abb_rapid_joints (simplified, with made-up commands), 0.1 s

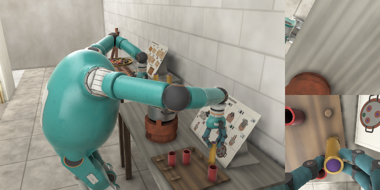R joints 83 79 -76 93 93 -75 33, 502 -373 146, -1 0 -100, 100 -2 -1, 19, tips 0 -19 145, 12 18 146, -12 18 146. L joints 97 84 -84 133 -91 76 101, 363 245 191, 0 2 -100, 87 50 1, 126, tips 0 95 132, 12 -93 134, -12 -93 134. Torso joints 443. Base. Camera -86 -1190 769, 28 89 -37, 95 -31 -2
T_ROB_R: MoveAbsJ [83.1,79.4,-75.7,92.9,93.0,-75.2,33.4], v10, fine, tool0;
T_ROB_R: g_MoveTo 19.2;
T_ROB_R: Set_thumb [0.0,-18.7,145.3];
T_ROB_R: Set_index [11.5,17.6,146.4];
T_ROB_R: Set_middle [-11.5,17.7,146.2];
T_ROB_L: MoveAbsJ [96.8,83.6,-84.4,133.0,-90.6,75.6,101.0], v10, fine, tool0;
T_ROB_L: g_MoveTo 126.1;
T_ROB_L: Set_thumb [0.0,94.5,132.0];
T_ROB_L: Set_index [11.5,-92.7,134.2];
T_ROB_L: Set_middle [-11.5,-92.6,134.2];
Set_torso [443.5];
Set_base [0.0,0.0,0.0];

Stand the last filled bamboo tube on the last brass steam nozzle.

T_ROB_R: MoveAbsJ [84.9,80.6,-74.5,93.8,94.2,-77.9,33.6], v150, fine, tool0;
T_ROB_R: g_MoveTo 4.2;
T_ROB_R: Set_thumb [0.0,-9.7,142.3];
T_ROB_R: Set_index [11.5,9.6,144.4];
T_ROB_R: Set_middle [-11.5,12.7,144.4];
T_ROB_L: Set_thumb [0.0,95.2,131.4];
T_ROB_L: Set_index [11.5,-93.5,134.1];
T_ROB_L: Set_middle [-11.5,-93.6,134.0];
Set_base [0.0,-0.2,0.0];
